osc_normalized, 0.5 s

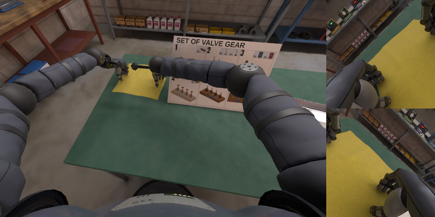R 677 32 17, 4 0 -100, 100 -5 4, 39, tips 15 16 125, 21 70 125, 4 70 125, -13 71 121, -27 73 110. L 720 232 17, 5 -2 -100, -93 36 -5, 37, tips 15 -18 125, 21 -70 126, 4 -71 125, -13 -71 122, -28 -72 109. Base. Head 0 55. Camera 118 0 538, 58 0 -82, 0 -100 0

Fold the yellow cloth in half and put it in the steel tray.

[0.066, -0.015, 0.002, 0.000, 0.000, 0.000, 0.66, 0.002, 0.033, -0.008, 0.000, 0.000, 0.000, 0.000, 0.000, 0.000, 0.000, 0.000, 0.000, 0.000, 0.000, 0.000, 0.067, -0.017, -0.001, 0.000, 0.000, 0.000, 0.66, 0.001, -0.026, -0.004, 0.000, 0.000, 0.000, 0.000, 0.000, 0.000, 0.000, 0.000, 0.000, 0.000, 0.000, 0.000, 0.000, 0.000, 0.000, 0.000, 0.000]
